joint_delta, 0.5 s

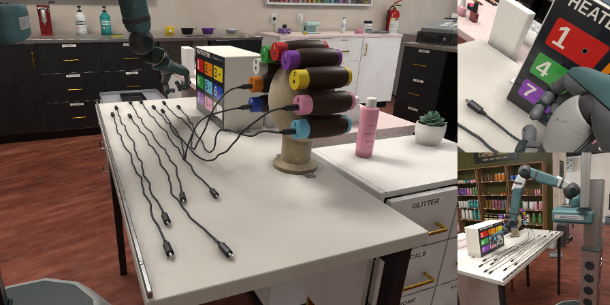R joints -23 60 109 -35 22, 569 249 81, 8 28 -96, 99 10 11, 4, tips 18 31 106, 19 57 108, 6 43 74. Torso joints 787. Camera 254 -1036 370, 34 87 -36, 93 -36 2

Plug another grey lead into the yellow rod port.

R609431642412351496t501513495i502490495m500500499
